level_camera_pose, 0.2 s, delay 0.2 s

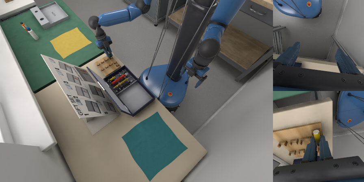R -214 716 654, 23 93 -28, 78 0 62, 13. L 272 613 378, 0 100 0, 63 0 -78, 94. Base. Camera 754, -3 89 45, 100 3 0
R447679413523593472578500562013 L568653344500600500563500422094 B500500500

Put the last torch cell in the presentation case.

R450669407515595473591498541000
